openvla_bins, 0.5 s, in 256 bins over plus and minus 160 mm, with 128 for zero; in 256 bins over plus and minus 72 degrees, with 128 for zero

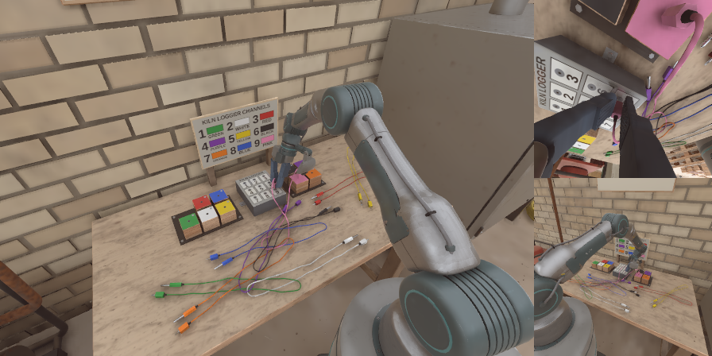R 46 25 1020, -24 90 37, 67 43 -60, 12. Base. Camera 760, -3 -77 -64

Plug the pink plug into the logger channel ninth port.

129 136 132 135 133 121 0 128 128 128
